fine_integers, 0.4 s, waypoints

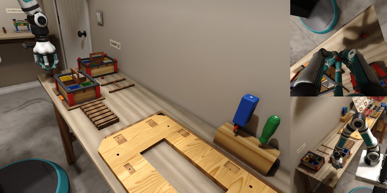R 386 43 102, 1 0 -100, 98 -17 0, 13, tips 0 -15 146, 14 -4 145, 8 11 146, -8 11 145, -14 -5 145. Base. Camera 19 -942 484, 68 53 -51, 64 -77 7
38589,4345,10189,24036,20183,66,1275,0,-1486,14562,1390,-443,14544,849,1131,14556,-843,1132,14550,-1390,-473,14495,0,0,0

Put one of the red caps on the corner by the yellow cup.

37720,-3688,12563,24032,20156,57,49,0,-693,14137,290,-240,13944,150,233,13957,-123,162,13842,-335,-111,13896,-5,-21,0
